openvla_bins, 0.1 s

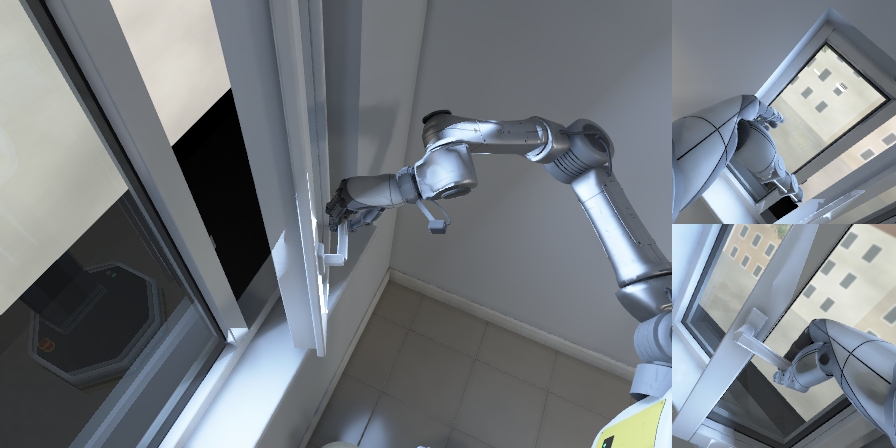R 9 7 869, -41 53 74, -91 -27 -31, 0, tips 17 43 134, 17 61 135, 7 47 80, -11 43 71. L 18 212 367, -34 -64 69, 94 -25 23, 104, tips 9 10 133, 25 -112 135, 6 -113 135, -11 -113 131. Camera 2108, -2 -59 -80

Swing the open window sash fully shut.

125 128 128 128 129 129 0 128 131 127 129 123 127 128 128 128 128 128 128 128 128 128 128 128 128 255 128 128 128 128 128 128 128 128 128 128 128 128
